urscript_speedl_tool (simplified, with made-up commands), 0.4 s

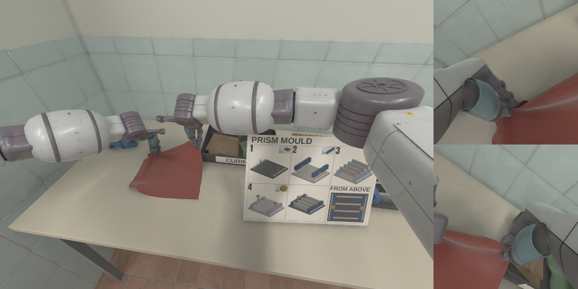R -97 483 589, 0 100 0, 12 0 99, 0, tips 21 52 154, 30 67 156, 6 62 154. L -305 565 624, 0 100 -1, 20 -1 -98, 0, tips 22 -51 154, 38 -61 155, 6 -62 155. Base. Head 6 40. Camera 589, 0 64 77, 100 0 0

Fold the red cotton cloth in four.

right: speedl(in_tool([0.000, 0.000, 0.000, 0.00, 0.00, 0.00]), a=5)
right: rq_move(255)
right: set_thumb([0.000, 0.000, 0.000])
right: set_index([0.000, 0.000, 0.000])
right: set_middle([0.000, 0.000, 0.000])
left: speedl(in_tool([-0.023, 0.011, -0.087, 0.00, 0.01, 0.27]), a=5)
left: rq_move(255)
left: set_thumb([0.000, 0.000, 0.000])
left: set_index([0.000, 0.000, 0.000])
left: set_middle([0.000, 0.000, 0.000])
set_base([0.000, 0.000, 0.000])
set_head([0.00, 0.00])
